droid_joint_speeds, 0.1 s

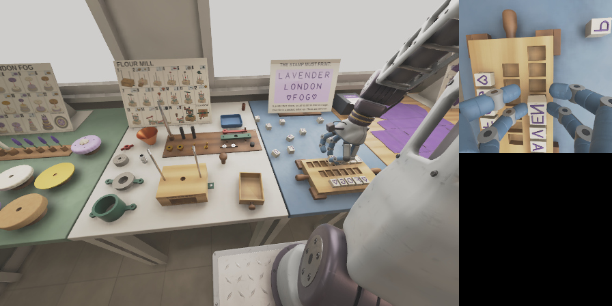R joints 36 21 121 5 48 -39, 655 -229 62, -10 15 -98, 99 -1 -10, 33, tips 18 -25 130, 18 24 131, -18 22 148, -18 -18 146. Torso joints 298. Base. Camera 322 182 489, 67 -7 -73, -10 -99 0

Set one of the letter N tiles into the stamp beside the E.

[0.02, 0.02, 0.00, 0.01, -0.02, 0.01, 0.74, 0.000, 0.000, 0.000, 0.000, 0.000, 0.000, 0.000, 0.000, 0.000, 0.000, 0.000, 0.000, 0.000, 0.000, 0.000, 0.00]
